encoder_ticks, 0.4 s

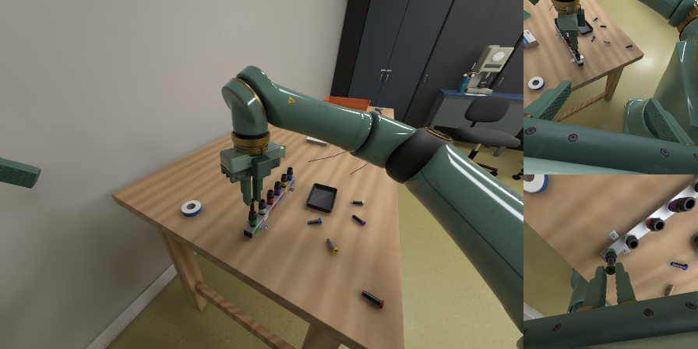R joints 114 27 -75 94 -134 133 2, 563 -110 912, 0 1 -100, 28 -96 -1, 14. L joints 92 44 -17 124 -99 118 -42, 406 143 1082, 5 -77 -64, -100 -1 -6, 110. Torso joints 136. Camera 252 -28 1184, 79 -27 -55, -32 -95 0
3343,2354,1190,3113,519,3564,2074,14,3100,2544,1857,3461,918,3386,1568,110,136

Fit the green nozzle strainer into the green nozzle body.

3329,2359,1194,3127,514,3553,2086,12,3100,2544,1856,3461,918,3386,1568,110,136
